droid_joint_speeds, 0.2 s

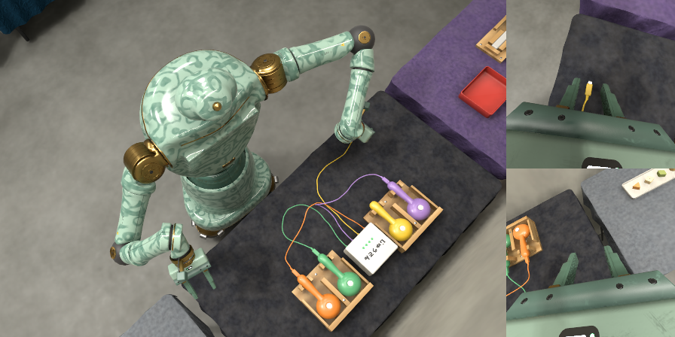R joints 39 45 -4 142 160 145 -15, 496 -328 194, 68 -11 -72, -17 -99 -1, 50. L joints 125 75 -137 128 -164 123 109, 373 475 48, -7 61 -79, 99 10 -1, 39. Torso joints 207. Base. Camera 731 -228 1518, -31 18 -93, 62 78 -6

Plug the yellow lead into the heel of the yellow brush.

[0.02, 0.00, -0.01, 0.00, 0.00, 0.01, 0.00, 0.55, -0.30, -0.06, 0.03, -0.10, -0.01, -0.27, 0.23, 0.73, -0.001, 0.000, 0.000, 0.00]
